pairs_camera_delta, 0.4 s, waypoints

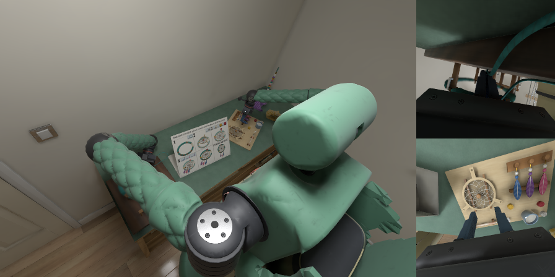R 272 -160 1449, -16 63 76, 47 -62 62, 41. L -409 214 1168, -17 95 -27, 98 19 5, 2. Base. Camera 1130, 16 -63 -76

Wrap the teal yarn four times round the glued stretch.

R: position x=-1 y=+0 z=+0 | L: position x=+6 y=+14 z=-10 rotation rx=+0.0 ry=-1.3 rz=-1.6 grip=+12 | base forward=+0 left=+0 turn_left=+0.0
